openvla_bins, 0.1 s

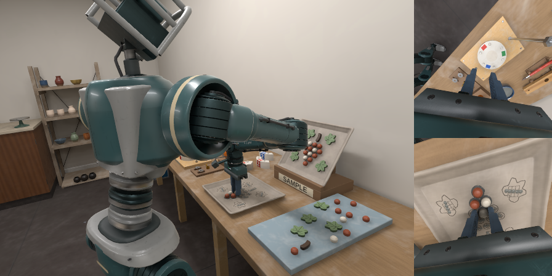R 123 222 1032, 7 96 27, -41 -22 88, 24. L -135 -68 1404, 9 96 27, 52 -28 80, 30. Base. Camera 528, -8 -96 -27

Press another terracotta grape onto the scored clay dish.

128 121 125 128 128 127 56 128 128 128 128 128 128 69 128 128 128
